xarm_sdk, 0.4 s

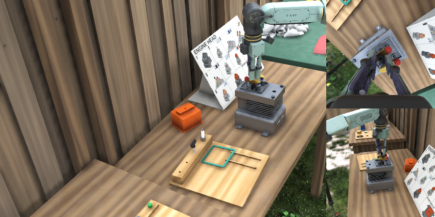R 646 72 238, 0 0 -100, 97 -23 0, 20. Base. Camera -441 1065 1088, 73 -39 -56, -53 -84 -11
arm.set_servo_cartesian([646.1, 71.7, 238.2, -180.0, 0.1, 76.5])
arm.set_gripper_position(142)
base.move(0.0, 0.0, 0.0)

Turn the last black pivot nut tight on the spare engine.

arm.set_servo_cartesian([647.3, 72.9, 238.2, -180.0, 0.1, 111.7])
